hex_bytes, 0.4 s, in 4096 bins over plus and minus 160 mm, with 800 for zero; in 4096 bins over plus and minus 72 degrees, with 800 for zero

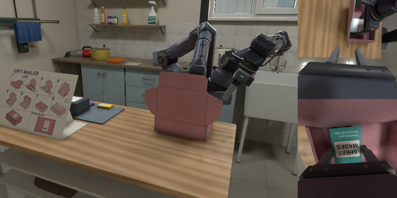R 207 435 1005, -8 99 -15, -91 -1 43, 84. L 313 271 869, -40 89 22, 43 -3 90, 45. Base. Camera 498, 0 32 95, 100 -1 0

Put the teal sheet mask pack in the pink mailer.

7AE7FA9CF8008008004BA80080080080080080096F800800800
